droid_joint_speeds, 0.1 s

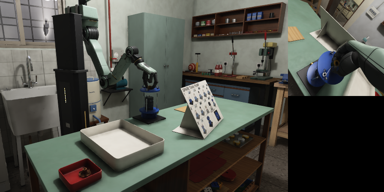R joints 95 22 116 7 -101 -8, 78 -563 234, 0 -1 -100, 11 -99 1, 18, tips 20 37 148, 31 74 149, 7 76 150, -13 52 68. Torso joints 682. Base. Camera -1015 -1227 457, 82 53 -22, 55 -84 0

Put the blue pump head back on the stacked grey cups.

[-0.03, -0.13, 0.00, -0.02, 0.14, 0.01, 0.97, 0.000, 0.000, 0.000, 0.000, 0.000, 0.000, 0.000, 0.000, 0.000, 0.000, 0.000, 0.000, 0.000, 0.000, 0.000, 0.00]
